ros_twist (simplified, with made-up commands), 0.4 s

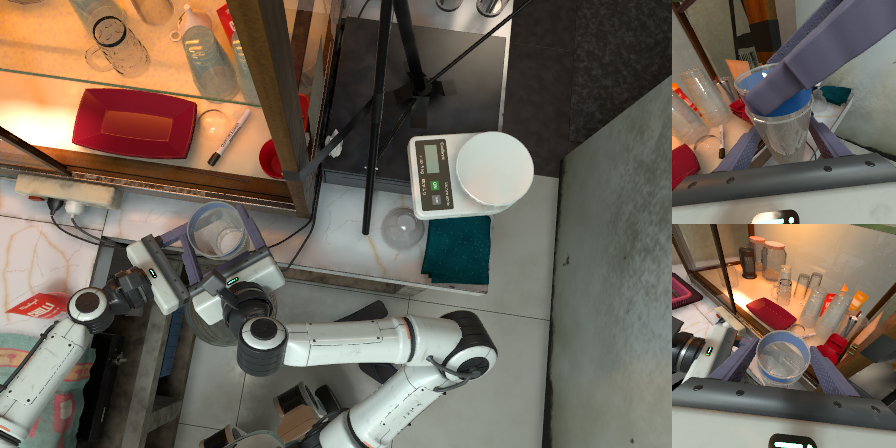R 473 -263 293, 83 -2 -56, -1 -100 1, 93. L 473 -268 200, 8 -93 -37, -100 -9 0, 82. Camera 225 -353 1136, 18 -10 -98, -50 -87 0

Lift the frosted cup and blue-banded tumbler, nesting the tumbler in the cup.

right_twist: {linear: {x: -0.001, y: 0.001, z: -0.009}, angular: {x: 0.00, y: 0.00, z: 0.00}}
right_gripper: {position: 0.091}
left_twist: {linear: {x: 0.000, y: 0.000, z: 0.000}, angular: {x: 0.00, y: 0.00, z: 0.00}}
left_gripper: {position: 0.080}
